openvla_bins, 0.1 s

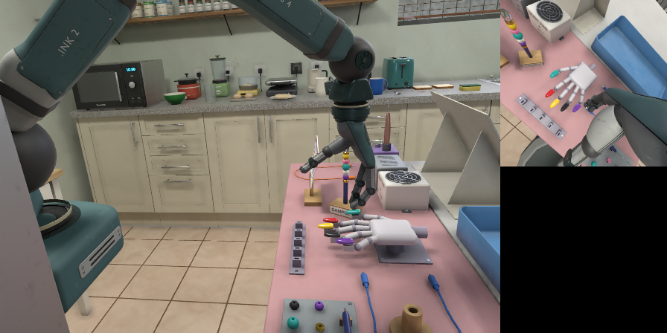R 157 35 701, -54 77 35, 83 55 7, 96, tips 15 -12 123, 21 106 124, 4 106 125. Base. Camera 452, -7 -94 -32

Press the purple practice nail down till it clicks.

128 131 129 128 128 128 255 128 131 128 128 125 128 128 126 128 128 128 128
